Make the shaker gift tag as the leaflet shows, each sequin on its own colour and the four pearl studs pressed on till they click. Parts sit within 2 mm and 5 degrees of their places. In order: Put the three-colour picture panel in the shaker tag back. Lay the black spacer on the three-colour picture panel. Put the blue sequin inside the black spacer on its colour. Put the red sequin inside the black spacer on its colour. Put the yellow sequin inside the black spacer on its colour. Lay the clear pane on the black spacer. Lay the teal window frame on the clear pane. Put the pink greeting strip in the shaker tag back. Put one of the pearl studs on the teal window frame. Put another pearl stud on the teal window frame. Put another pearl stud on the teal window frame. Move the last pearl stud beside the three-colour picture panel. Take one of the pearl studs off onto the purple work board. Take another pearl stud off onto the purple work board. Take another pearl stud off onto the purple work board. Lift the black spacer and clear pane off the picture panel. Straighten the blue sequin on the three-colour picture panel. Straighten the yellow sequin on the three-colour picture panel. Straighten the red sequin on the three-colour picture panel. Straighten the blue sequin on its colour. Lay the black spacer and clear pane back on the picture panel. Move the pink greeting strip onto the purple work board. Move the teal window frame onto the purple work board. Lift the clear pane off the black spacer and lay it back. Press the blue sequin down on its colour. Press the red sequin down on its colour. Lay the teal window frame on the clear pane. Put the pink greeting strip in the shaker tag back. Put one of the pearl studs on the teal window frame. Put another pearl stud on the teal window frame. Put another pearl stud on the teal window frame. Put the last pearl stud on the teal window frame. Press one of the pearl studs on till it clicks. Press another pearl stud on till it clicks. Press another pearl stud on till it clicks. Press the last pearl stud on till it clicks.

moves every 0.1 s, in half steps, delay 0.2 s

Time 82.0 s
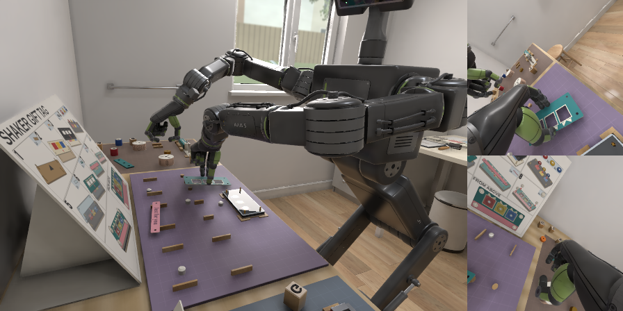C518 R445559463500600501404500473014t517526606i517568608m506543574r490540566l479539560e501493538 L482576438490599499530502405043t514484624i524427625m507424625r490458556l478458551e541518359

L529482467497544497500e507512490
L539488457496560496500e506512491
L542488452496570496500
L545496452494572494500
L545496452497572494500
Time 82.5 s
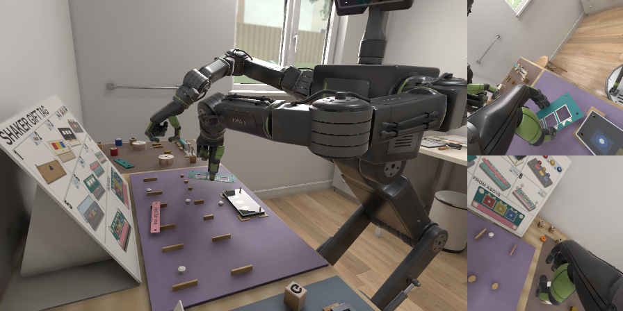C518 R445558463500600501404500473014t517526606i517568608m506543574r490540566l479539560e501492538 L488571432492600499500499400043t514484624i524427625m507424625r490458556l478458551e542519356

L546498450497572494500
L545500449497572494500e492494511
L545500449497574494500
L545502452497572494500
L539504457499562496500
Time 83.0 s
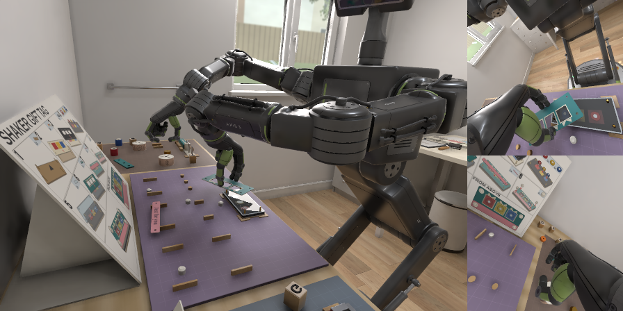C518 R445559463500600501404500473014t517526606i517568608m506543574r490540566l479539560e502493538 L499571419496600500439498421043t514484624i524427625m507424625r490458556l478458551e542520357

L528506469497546497500
L517506480499528499500
L510508490
L504508496
L503506500499500499500
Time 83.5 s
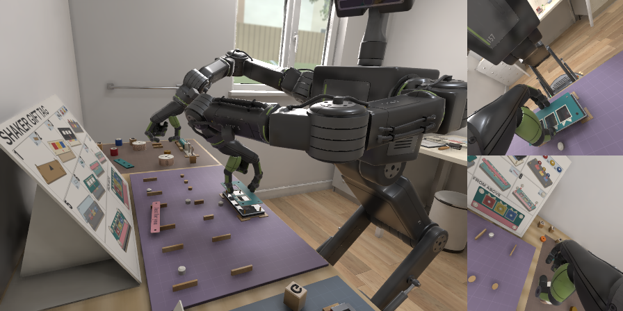C518 R445559463500600501404500473014t517526606i517568608m506543574r490540566l479539560e502493538 L508572410499600501409500459043t514484624i524427625m507424625r490458556l478458551e541521358

L503502500
hold
hold
L506500500500498500500
L510500501500496500500e500492497
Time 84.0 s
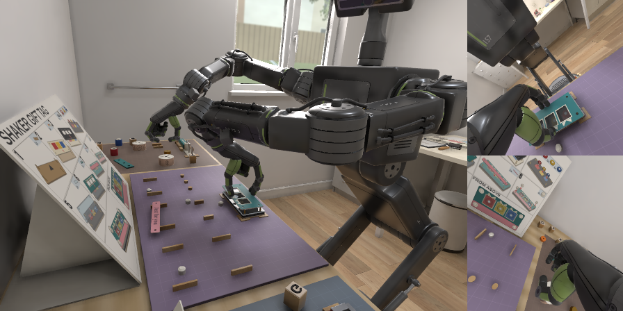C518 R445559463500600501404500473014t517526606i517568608m506543574r490540566l479539560e502493538 L508574409500600500408500461043t514484624i524427625m507424625r490458556l478458551e541521358

L508502500500496500500e500492497
L503502500
L503506500
L503506500
L503506500
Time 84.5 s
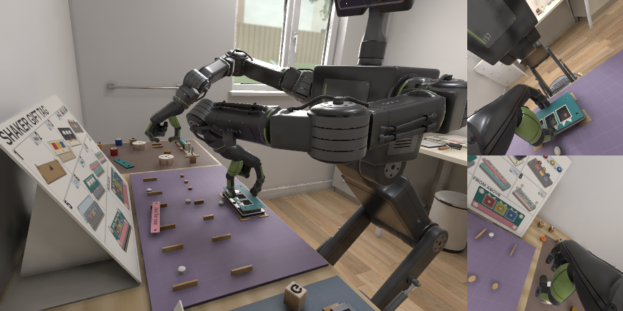C518 R445559463500600501404500473014t517526606i517568608m506543574r490540566l479539560e502493538 L509575410500600500409500458043t514484624i524427625m507424625r490458556l478458551e542521357

L501504499
L501502499
hold
hold
L503498500
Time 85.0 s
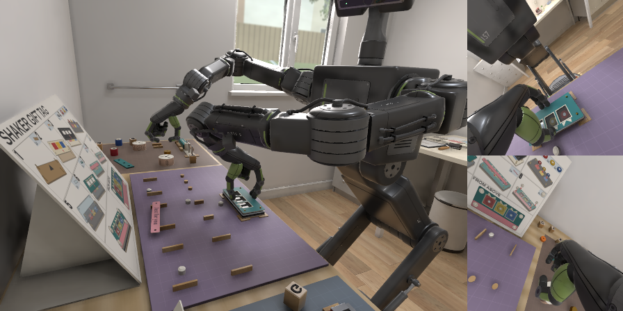C518 R445559463500600501404500473014t517526606i517568608m506543574r490540566l479539560e502493538 L509576410500600500409500458043t514484624i524427625m507424625r490458556l478458551e542522357

hold
L503500500
L503504500
L503504500
L501502499m499508498r500499500
Lt502490499i499503499m499504499r500500502l500501501
Lt502499500i500495500m499497500r500502506l500501503
Lt501505500i500490500m500493500r500502505l501502507
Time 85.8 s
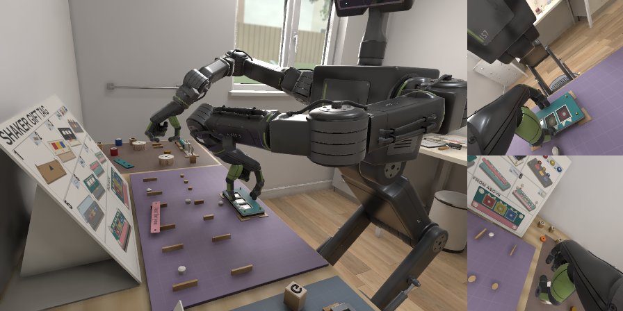C518 R445559463500600501404500473014t517526606i517568608m506543574r490540566l479539560e502493538 L509577410500600500409500459043t514484624i524427625m507424625r490458556l478458551e542522357

Lt501507500i500490500m500492500r500501507l501501504
L504500499t501508500i500492500
Lt501506500i500498500m500498500r500500504l500500502
hold
hold
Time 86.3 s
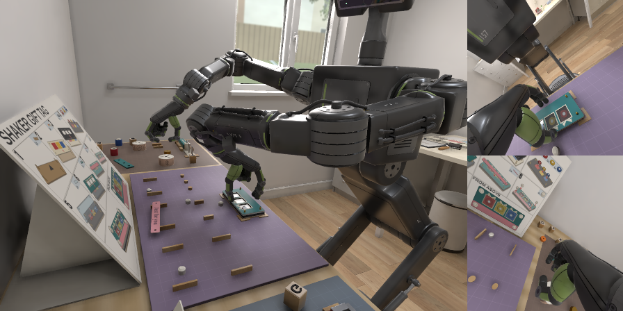C518 R445559463500600501404500473014t517526606i517568608m506543574r490540566l479539560e502493538 L509577410500600500409500459057t515489624i524417625m506417625r490460564l479460557e542522357

L503494500t500499500l500500501
L503488500t500498500
L501482499
L500480497499498501500
L499480490499490501500
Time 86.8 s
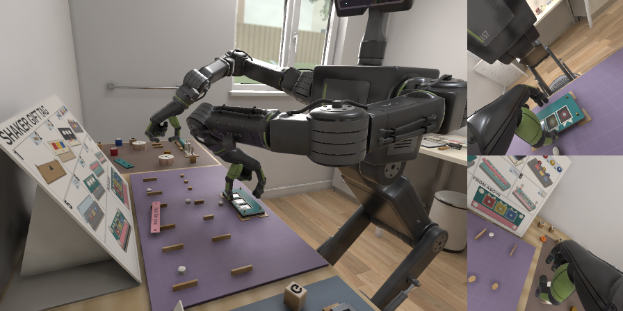C518 R445559463500600501404500473014t517526606i517568608m506543574r490540566l479539560e502493538 L509576410500600500409500459060t515491624i524416625m506416625r490460566l478460559e542522357

R503498497 L496480479500478500500
R506500483 L486482458500458500500
R511506460 L477484441500440500500
R516514424 L473490431500430500500
R520520394500500503500 L471496427500428500500e542494446
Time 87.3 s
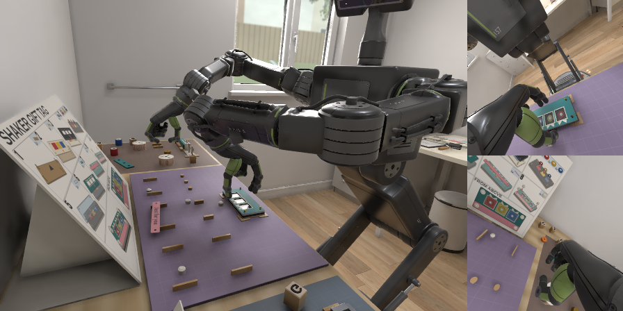C518 R445559461500600501404500473014t517526606i517568608m506543574r490540566l479539560e501493537 L506571403500600499421499439059t515490624i524416625m506416625r490460566l478460559e545520352

R525524378 L471498427500428500500
R527528373e464498383 L471498429500426503500
R527526373499500501500 L473498431500426503500
R527526373 L473498431499426501500
R525526373 L471498430500428500500
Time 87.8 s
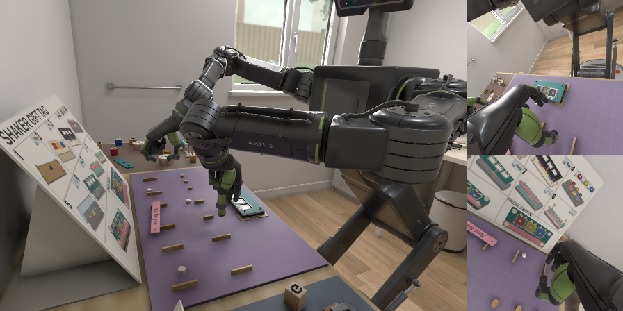C518 R451566431499600501404499473014t517526606i517568608m506543574r490540566l479539560e491492513 L498571384500600499477499403059t515490624i524416625m506416625r490460566l478460559e557519338

R524526373499500504500 L470496431500428503500e546492467
R525524375 L471496430500426503500e544490470
R525520384 L471494432499426501500e538490476
R519516415 L471494432500426500500e534486480
R512514450 L471492432499428501500
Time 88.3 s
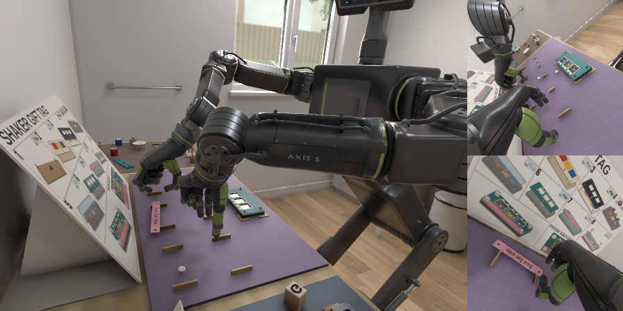C518 R458573397497600501404498473014t517526606i517568608m506543574r490540566l479539560e490498480 L490571365500600499544499410059t515490624i524416625m506416625r490460566l478460559e569518328

R504508482 L470490434499428501500
R500508497 L471492441499432501500
R499504504499500501500 L480492458499450501500
R501502504 L488496475500470500500
L496500487500486500500
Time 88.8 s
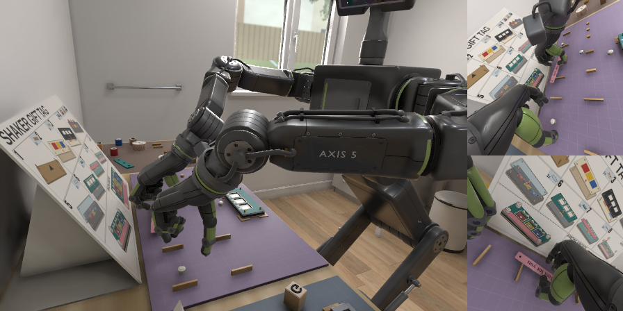C518 R460577387497600500404497473014t517526606i517568608m506543574r490540566l479539560e493503467 L482569347500600499589500455059t515490624i524416625m506416625r490460566l478460559e576514324

L500506497
hold
L501502504
hold
hold
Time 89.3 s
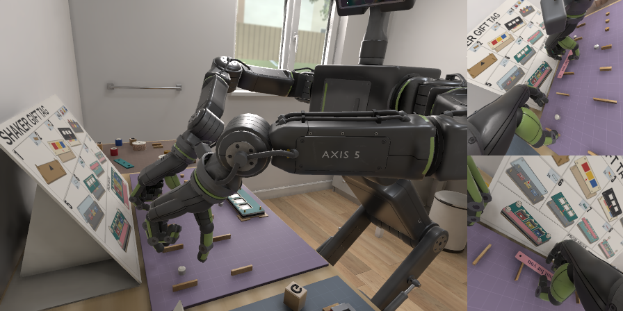C518 R460577387497600500404497473014t517526606i517568608m506543574r490540566l479539560e493503467 L481570344500600499593500463059t515490624i524416625m506416625r490460566l478460559e577514324

hold
hold
hold
R500498506 L500496506
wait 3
R500504503499502501500
R497510503
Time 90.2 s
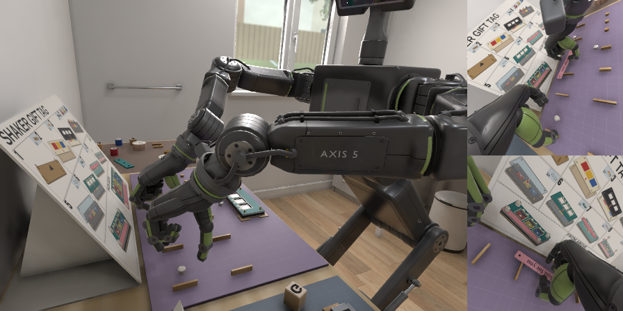C518 R460577387497600500404497473014t517526606i517568608m506543574r490540566l479539560e493503467 L481570345500600499593500463059t515490624i524416625m506416625r490460566l478460559e577514324

R499516504
R500518503
R501514501
R501508501t501505500i501495500
hold
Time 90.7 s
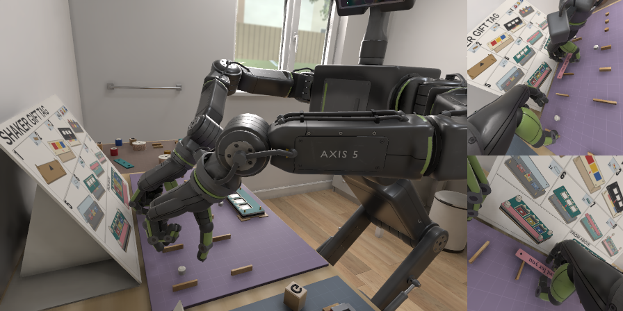C518 R459581387496600500403496474014t517526606i517568608m506543574r490540566l479539560e493505467 L481570345500600499593500463059t515490624i524416625m506416625r490460566l478460559e577514324

Ri501495500
Ri500495500
Rt500501500i500495500
Rt500502500i500495500
Rt500499499i500499499
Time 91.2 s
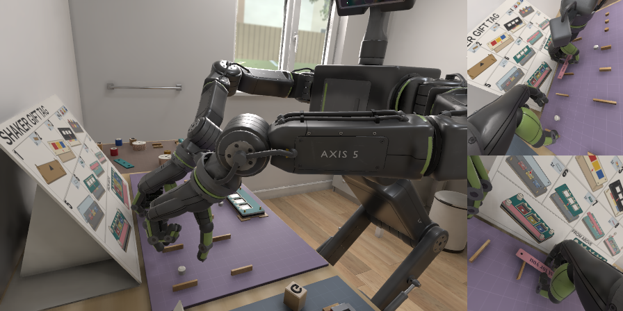C518 R459582387496600500403496474006t518531606i518561608m506543574r490540566l479539560e493506466 L481570345500600499593500463059t515490624i524416625m506416625r490460566l478460559e577514324

Rt500501499i500498498m500500498r500500498l500500498
Rm500500497r500500497
R500496503t500503499i500497499m500500497l500500497
R500492503m500500497r500500497
R500488503m500500497r500500497l501501498
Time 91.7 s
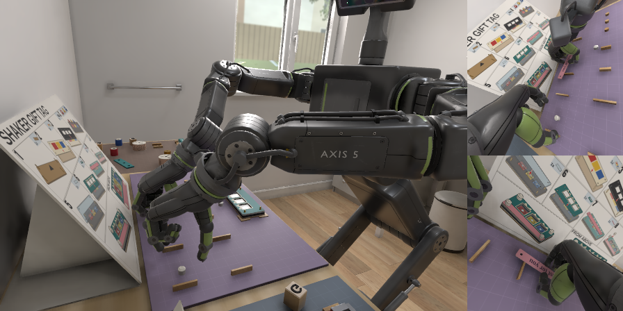C518 R459582387496600500403496474005t518531606i518560607m507544572r490540564l479539558e493506466 L481570345500600499593500463059t515490624i524416625m506416625r490460566l478460559e577514324

R501482501m500500497l501501498
R503476503m500500497r500501498l500501498
R503472503500502500500
R507476504500510500500
R514482508500522500500i501496498r500501499l500500499
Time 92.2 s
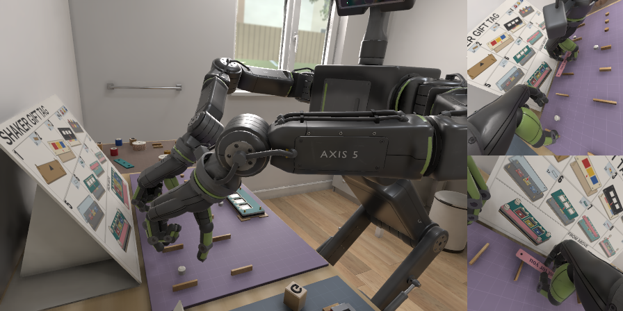C518 R459578388496600500403496474004t518532606i518560608m507544567r490540560l479540555e493504467 L481570345500600499593500463059t515490624i524416625m506416625r490460566l478460559e577514324

R528488514497542500500
R541490518497562500500
R550492521499572499500
R551494522497576497500e519518457
R550498524497578497500e514550466
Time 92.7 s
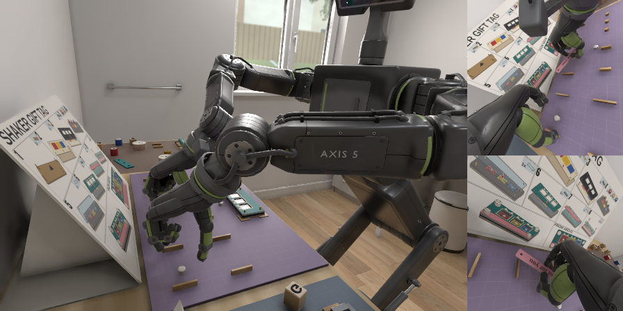C518 R466575390496600500401496511004t518532606i518560608m507544567r490541559l478541554e495501463 L481570345500600499593500463059t515490624i524416625m506416625r490460566l478460559e577514324

R551500525499576499500e511574472
R550500527499578499500e517570472 Le494494500
R550500527499578499500e520548469
R550498524497576497500e520514469
R553500524499576496500e517490474
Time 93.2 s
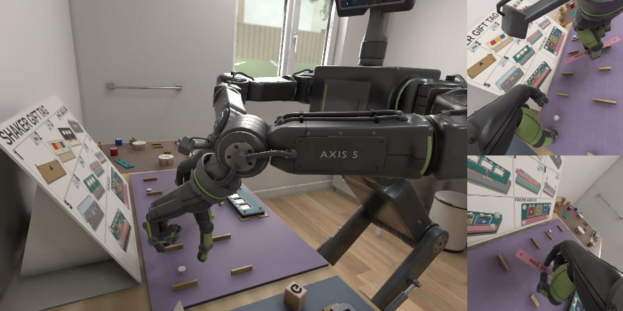C518 R479574396497600499432499573004t518532606i518560608m507544567r490541559l478541554e498513454 L481570345500600499593500463059t515490624i524416625m506416625r490460566l478460559e576514324

R550498524500576497500e514476480
R550500524500578497500e508480486
R550494524499578499500e500488500
R550498524497576497500e490502513
R548500525499576496500e483516526
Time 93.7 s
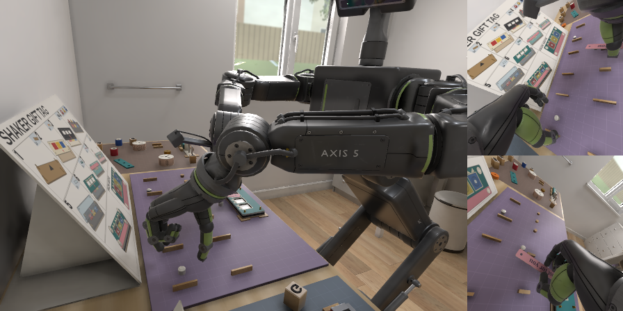C518 R493574402499600500495500600004t518532606i518560608m507544567r490541559l478541554e502512449 L481570345500600499593500463059t515490624i524416625m506416625r490460566l478460559e576513324

R550500524499578496500e478522537
R550500524499578496500e473506544
R551500525500576497500e472494554
R550500524500574497500e472498557
R547504521500570497500 L500496503
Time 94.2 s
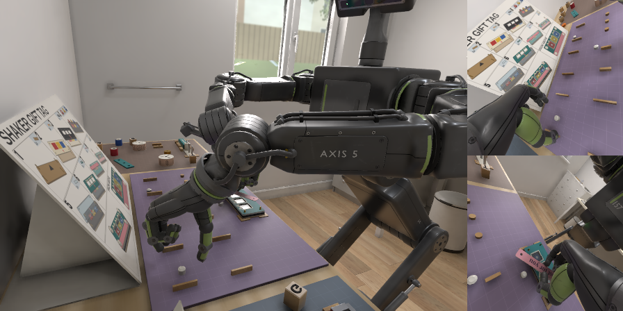C518 R506575408500600499561500579004t518532606i518560608m507544567r490541559l478541554e497514457 L481571345500600499593500463059t515490624i524416625m506416625r490460566l478460559e576513324

R534508517500554497500
R521508513499534499500
R511506506499516499500
R504508501499506499500
R501506501
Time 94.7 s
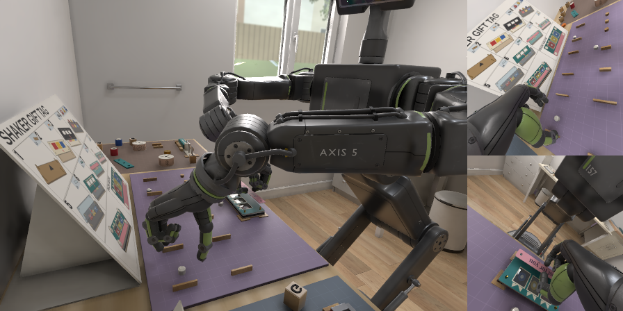C518 R515576412501600499591499542004t518532606i518560608m507544567r490541559l478541554e491515470 L481570345500600499593500463059t515490624i524416625m506416625r490460566l478460559e576512324

hold
R500500503
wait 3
Li500499500m500501500
Lt499505501i498493501m499511497
Lt499513501i495485501m499532479
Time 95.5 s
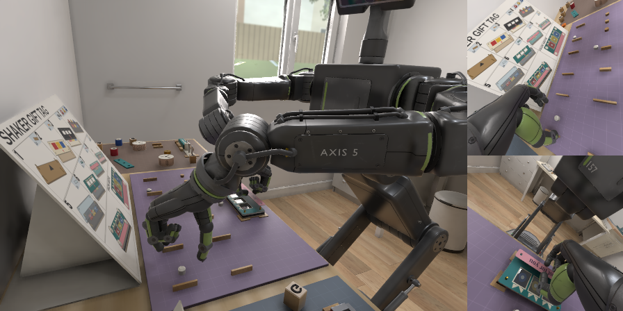C518 R515578411502600499591499541004t518532606i518560608m507544567r490541559l478541554e491516471 L481570345500600499593500463059t515490624i524416625m506416625r490460566l478460559e576512324

Lt500518500i494482499m500537461
Lt501516498i494486497m501525456
Lm501509474
Lt500504499m501502491
Lm500500496
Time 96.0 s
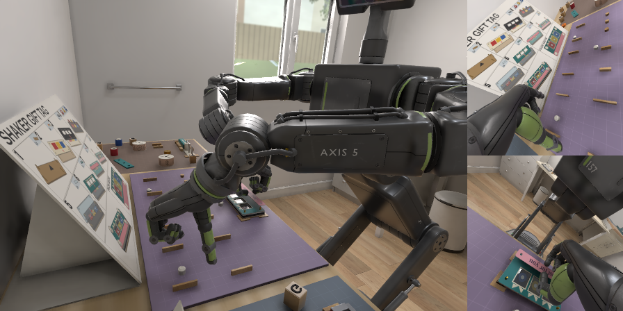C518 R515578411502600499591499541004t518532606i518560608m507544567r490541559l478541554e491516471 L481570345500600499593500463069t515509624i517396624m506456582r490460566l478460559e576512324

Lm500500496
Rt501501500
Lt500496501i499505501l501501501
R500498500 L503504503t500489501i499512501
R500500497499502501500 L503510503t500487501i500512501
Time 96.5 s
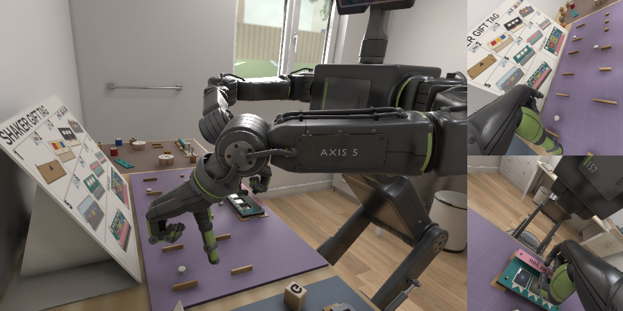C518 R515578411502600499591499541005t518532607i518560608m507544567r490541559l478541554e491516471 L481570345500600499593500463071t515512623i516396624m506456574r490460566l478460559e576512324

R501502499 L500512503t500488499i500508499
R501504501 L500508503t500490493i500509490
R501506501 L500506503t500488485i500511484
R501506501 L501504501t501489484i501510484
R500506503 Lt501489489i501509491
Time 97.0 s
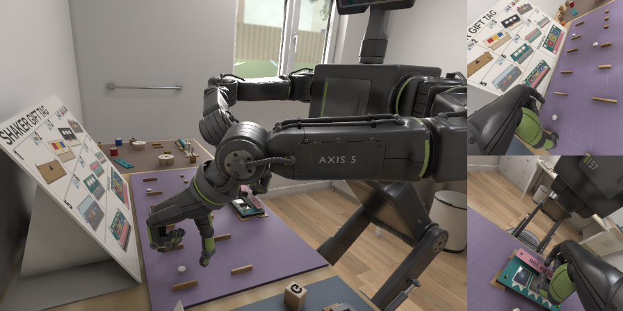C518 R515578411501600499592500540004t519532607i519559607m507544567r490541559l478541554e491516471 L481573345500600499593500463042t515493621i515416621m506457574r490460566l479461560e576514324

R500506503 Lt501488495i501510497
Li501509499
Li500501499
Lt500500499i500502499m500500499r500500499l500499499
Lt501497500i501505500m500500501r500500499l500499500
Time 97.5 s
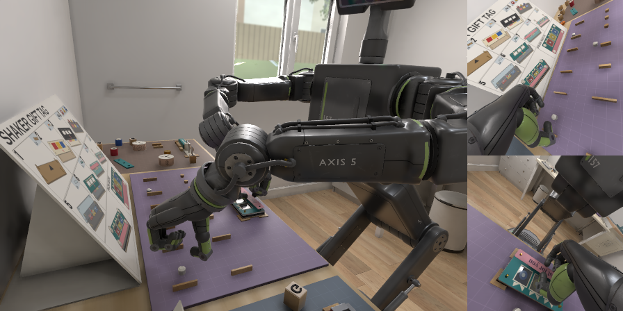C518 R515580411501600499592500540005t519531607i519559607m507544567r490541559l478541554e491517470 L481574345500600499593500463017t517476607i517431608m506457574r490460566l479461560e576514324

Lt500499500i500505500m500500501r500501500
Rt499502498i500498500 Lt500497500i500504500r500500501
Lt500497500i500502500
Ll500501500
Lt500500499i500502499m500500499r500500499
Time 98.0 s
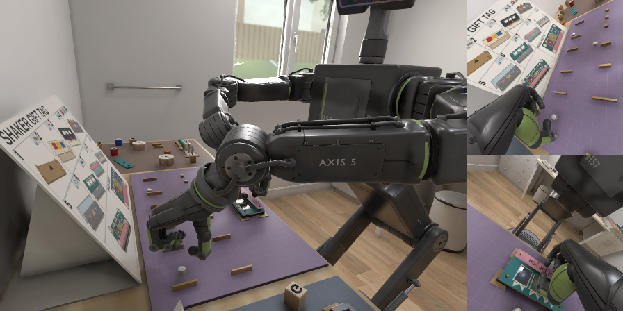C518 R515580411501600499592500540005t519532607i518560607m507544567r490541559l478541554e491517470 L481574345500600499593500463012t517473606i517435607m506457575r490460566l479460560e576514324

R503502503 Lt501497498i501505498m500500497r500500497l500500498
Lt500500499i500501500m500500499r500500499l501500500
Lt500497499i500503499m500500499r500500499l501500499
Lt500500501i500498501m500500502r500500501l500500501
Lr500500501
Ll500500501
Lt500501501
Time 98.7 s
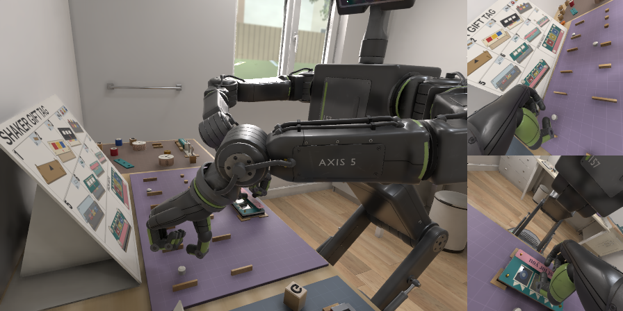C518 R515580411501600499592500540005t518532606i518560608m507544567r490541559l478541554e491517470 L481574345500600499593500463007t517469605i518438607m506457574r490460565l479461559e576514324

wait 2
Ri500498499
Rt500501500i500499500
Rt500498500i500502500
Rt500495502i500504500
Rt499492500i499508500m500500502r500500501l500500501
Rt499495500m500500504r500499503l501499503
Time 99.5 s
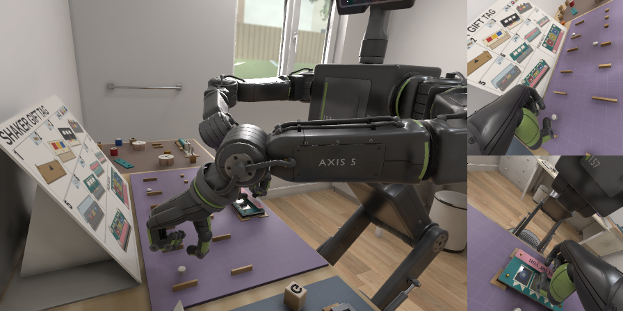C518 R515580411501600499592500540006t518531606i518561608m507544567r490541559l478541554e491517470 L481574345500600499593500463008t518470607i518437607m506457574r490460566l479461560e576514324

Rm500500506r500498503l501498503
Rr500498503l501499503
Rt500501500m500500503r500500502l500499502
Rr500500502l500500502
Rm500500501r500500502l500500502
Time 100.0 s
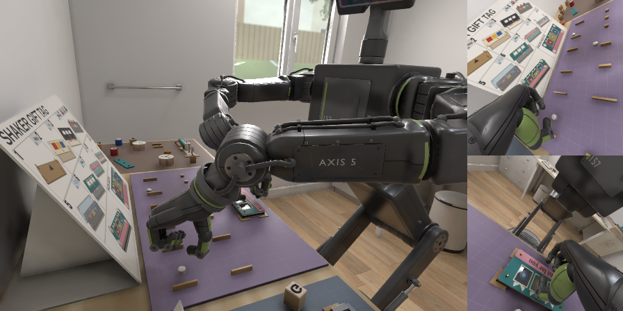C518 R515580411501600499592500540016t518525607i517568608m507543573r490539563l479539557e491517470 L481574345500600499593500463008t518470607i518437607m506457574r490460566l479461560e576514324

Rr500500502
hold
L500504503
L501518501
L503528503
L503528503
L500524503
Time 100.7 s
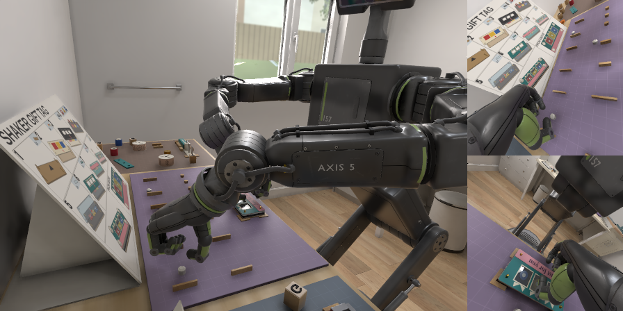C518 R515580411501600499592500540015t518526607i517568608m507543574r490540566l479539559e491517470 L481577345500600499593499463008t518470607i518436607m506457574r490460566l479461560e576515324

L500522503
L500516503
L501510501
L501504501t500495500i500504501
L501500501
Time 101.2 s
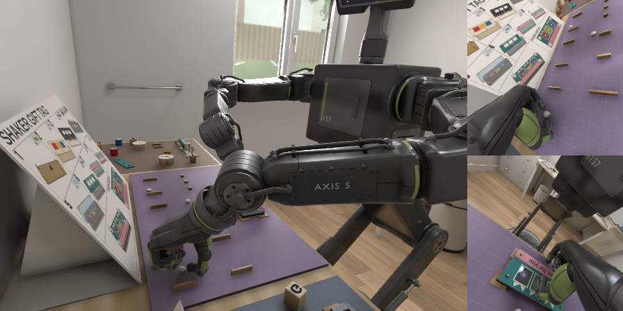C518 R515580411501600499592500540015t518526607i517568608m507543574r490540566l479539559e491517470 L481583345500600499593500463008t518470607i518436607m506457574r490460566l479461560e575519325

Li500505500
Lt500498500i501506500
hold
Lt500502499i500501499
Lt500498497i500502497m500500498r500500498l500500498
